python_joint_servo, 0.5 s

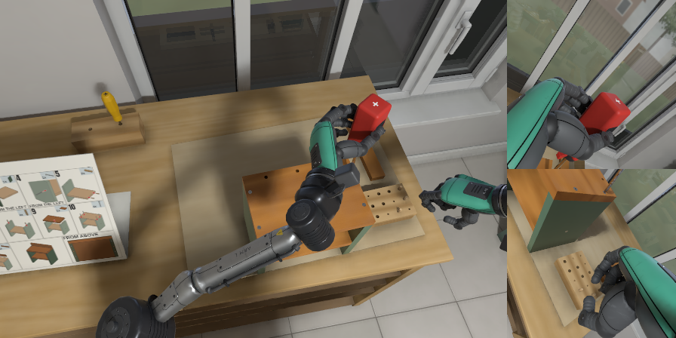R joints 78 50 -58 86 91 -73 -22, 569 -197 189, -1 0 -100, 60 80 0, 10, tips 17 29 106, 18 65 108, 7 43 74, -10 41 66, -21 39 59. L joints 75 33 -55 106 14 -57 133, 634 12 395, 60 -78 -19, -80 -59 -11, 34, tips 27 -22 124, 20 -73 126, 4 -70 125, -13 -66 121, -27 -64 109. Torso joints 278. Base. Camera 245 174 880, 50 4 -87, 10 -100 1
right.servo_j([1.360, 0.876, -1.018, 1.509, 1.592, -1.275, -0.377])
right.gripper.move(0.010)
right.move_thumb(0.017, 0.029, 0.106)
right.move_index(0.018, 0.065, 0.108)
right.move_middle(0.007, 0.043, 0.074)
right.move_ring(-0.010, 0.041, 0.066)
right.move_little(-0.021, 0.039, 0.059)
left.servo_j([1.304, 0.580, -0.965, 1.849, 0.246, -0.992, 2.313])
left.gripper.move(0.034)
left.move_thumb(0.027, -0.022, 0.124)
left.move_index(0.020, -0.073, 0.126)
left.move_middle(0.004, -0.070, 0.125)
left.move_ring(-0.013, -0.066, 0.121)
left.move_little(-0.027, -0.064, 0.109)
torso.move(0.278)
base.move(0.000, 0.000, 0.000)

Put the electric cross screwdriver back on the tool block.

right.servo_j([1.360, 0.879, -1.017, 1.516, 1.591, -1.276, -0.372])
right.move_index(0.018, 0.064, 0.108)
right.move_ring(-0.010, 0.040, 0.065)
left.servo_j([1.349, 0.579, -0.938, 1.841, 0.361, -1.020, 2.253])
left.gripper.move(0.021)
left.move_thumb(0.019, -0.047, 0.117)
left.move_index(0.020, -0.055, 0.121)
left.move_middle(0.004, -0.062, 0.123)
left.move_ring(-0.012, -0.062, 0.120)
